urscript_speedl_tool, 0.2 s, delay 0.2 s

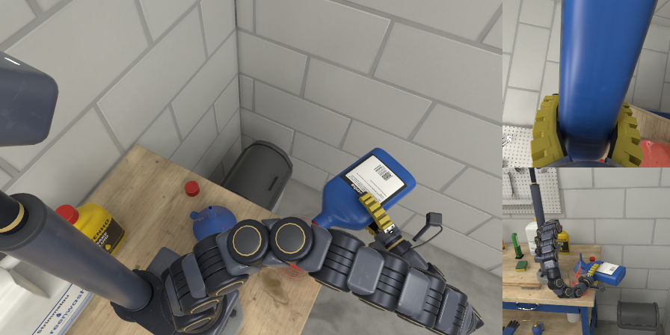R 229 638 281, -54 0 84, 7 100 5, 53. Camera 833, 0 86 51, 100 0 0

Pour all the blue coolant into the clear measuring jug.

speedl(in_tool([0.000, 0.000, 0.000, 0.00, 0.00, -0.04]), a=5)
rq_move(131)
